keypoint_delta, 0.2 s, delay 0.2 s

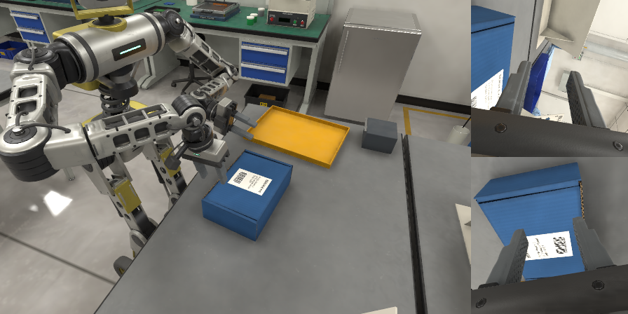R -54 517 551, 20 97 12, -87 12 47, 50. L 53 519 765, 86 21 -46, 19 -98 -10, 40. Base. Camera 702, 0 64 77, 100 -1 0

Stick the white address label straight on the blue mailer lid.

R473484456509496508509499508 L509495505500499500500499500 B500500500
